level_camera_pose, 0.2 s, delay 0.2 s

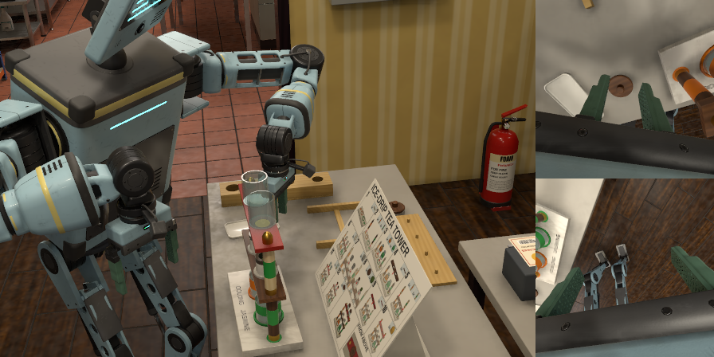R -262 739 1015, 0 100 0, -68 0 -74, 110. L -24 918 1485, 0 100 0, -47 0 -88, 38. Base. Camera 1055, -3 48 88, 100 6 0
R434685504500600500432500426110 L494729621500600500453500412038 B500500500

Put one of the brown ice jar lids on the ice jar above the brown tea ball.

L480742627500600500455500411038
